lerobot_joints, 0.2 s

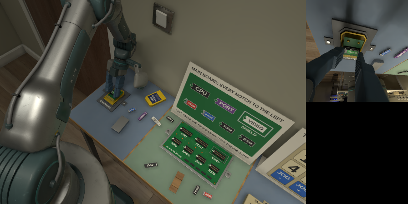R joints -20 65 86 3 58 -156, 482 180 43, -47 -12 -87, -7 -98 17, 34. Torso joints 266. Camera 62 -248 868, 49 27 -83, 56 -82 7
{"j1.pos": -20.2, "j2.pos": 64.8, "j3.pos": 85.9, "j4.pos": 3.5, "j5.pos": 58.0, "j6.pos": -155.8, "grip.pos": 38, "t1.pos": 266.2}

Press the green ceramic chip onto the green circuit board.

{"j1.pos": -20.3, "j2.pos": 64.5, "j3.pos": 87.0, "j4.pos": 3.4, "j5.pos": 56.2, "j6.pos": -156.3, "grip.pos": 28, "t1.pos": 266.3}
